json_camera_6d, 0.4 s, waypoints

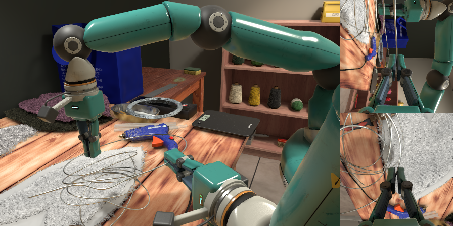R -173 83 630, 6 93 35, -90 -10 42, 3. L 7 80 485, -53 -31 79, -2 -93 -37, 1. Camera 446, -2 -93 -37
{"right": {"position": [-0.173, 0.083, 0.630], "rotation": [-0.422, 0.345, -0.838, -0.904, -0.096, 0.416], "gripper": 0.003}, "left": {"position": [0.007, 0.080, 0.485], "rotation": [-0.849, 0.213, -0.484, -0.021, -0.928, -0.372], "gripper": 0.001}}

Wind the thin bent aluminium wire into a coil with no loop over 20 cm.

{"right": {"position": [-0.151, 0.099, 0.581], "rotation": [0.331, 0.250, -0.910, -0.941, 0.158, -0.299], "gripper": 0.001}, "left": {"position": [0.007, 0.080, 0.485], "rotation": [-0.849, 0.220, -0.480, -0.026, -0.925, -0.378], "gripper": 0.000}}
